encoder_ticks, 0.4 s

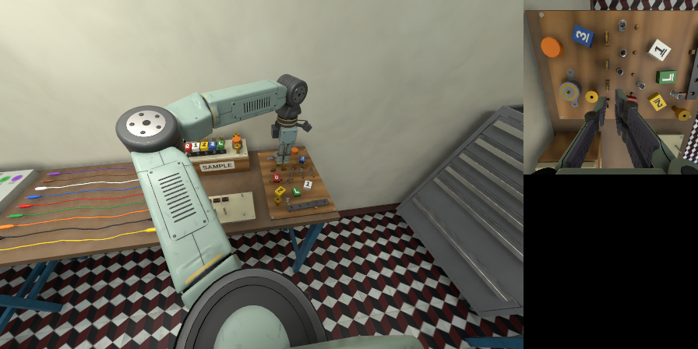R joints -33 108 89 97 72 89 26, 721 -147 77, -1 1 -100, -100 -2 1, 14. Torso joints 595. Base. Head -7 47. Camera 235 -10 517, 68 -8 -73, -12 -99 0
1669,3282,3063,3147,2863,3064,2339,14,595,0,0,2048,1970,2582

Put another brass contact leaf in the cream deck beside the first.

1696,3271,3077,3130,2877,3053,2333,14,595,0,0,2048,1971,2580
